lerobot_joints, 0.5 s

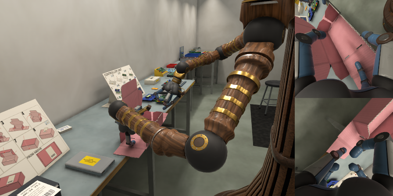R joints 60 72 -110 125 50 -62 63, 604 -142 869, 34 28 -90, 92 12 38, 15, tips 0 0 179, 34 0 132, 0 34 132, -34 0 132. L joints 78 52 -96 105 93 -65 23, 617 203 873, 15 -75 -65, -99 -11 -10, 150, tips 0 84 179, 84 0 179, 0 -85 179, -75 0 178. Torso joints 352. Base. Camera 98 1080 1362, 44 -85 -31, -89 -45 -4
{"right_j1.pos": 60.5, "right_j2.pos": 72.3, "right_j3.pos": -109.9, "right_j4.pos": 124.6, "right_j5.pos": 50.1, "right_j6.pos": -61.9, "right_j7.pos": 62.7, "right_grip.pos": 8, "right_thumb_x.pos": 0.0, "right_thumb_y.pos": 0.0, "right_thumb_z.pos": 178.9, "right_index_x.pos": 33.8, "right_index_y.pos": 0.3, "right_index_z.pos": 132.2, "right_middle_x.pos": 0.0, "right_middle_y.pos": 34.4, "right_middle_z.pos": 132.1, "right_ring_x.pos": -34.1, "right_ring_y.pos": 0.2, "right_ring_z.pos": 132.2, "left_j1.pos": 78.4, "left_j2.pos": 51.6, "left_j3.pos": -95.9, "left_j4.pos": 104.9, "left_j5.pos": 93.0, "left_j6.pos": -65.4, "left_j7.pos": 22.7, "left_grip.pos": 77, "left_thumb_x.pos": 0.0, "left_thumb_y.pos": 84.5, "left_thumb_z.pos": 179.5, "left_index_x.pos": 84.0, "left_index_y.pos": -0.1, "left_index_z.pos": 178.6, "left_middle_x.pos": 0.1, "left_middle_y.pos": -84.9, "left_middle_z.pos": 178.8, "left_ring_x.pos": -75.5, "left_ring_y.pos": -0.1, "left_ring_z.pos": 178.0, "t1.pos": 351.8, "forward.pos": 0.0, "left.pos": 0.0, "turn_left.pos": 0.0}

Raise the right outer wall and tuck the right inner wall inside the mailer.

{"right_j1.pos": 60.1, "right_j2.pos": 62.3, "right_j3.pos": -124.9, "right_j4.pos": 131.4, "right_j5.pos": 11.5, "right_j6.pos": -77.1, "right_j7.pos": 79.7, "right_grip.pos": 8, "right_thumb_x.pos": 0.0, "right_thumb_y.pos": -0.7, "right_thumb_z.pos": 178.2, "right_index_x.pos": 34.5, "right_index_y.pos": 0.3, "right_index_z.pos": 132.8, "right_middle_x.pos": 0.0, "right_middle_y.pos": 34.5, "right_middle_z.pos": 132.0, "right_ring_x.pos": -34.7, "right_ring_y.pos": 0.4, "right_ring_z.pos": 132.8, "left_j1.pos": 78.5, "left_j2.pos": 50.4, "left_j3.pos": -96.3, "left_j4.pos": 103.2, "left_j5.pos": 93.7, "left_j6.pos": -65.3, "left_j7.pos": 20.3, "left_grip.pos": 68, "left_thumb_x.pos": 0.0, "left_thumb_y.pos": 80.6, "left_thumb_z.pos": 179.8, "left_index_x.pos": 83.5, "left_index_y.pos": -0.1, "left_index_z.pos": 178.6, "left_middle_x.pos": 1.1, "left_middle_y.pos": -81.6, "left_middle_z.pos": 178.8, "left_ring_x.pos": -129.5, "left_ring_y.pos": 4.1, "left_ring_z.pos": 164.2, "t1.pos": 352.6, "forward.pos": 0.2, "left.pos": 0.0, "turn_left.pos": 0.0}
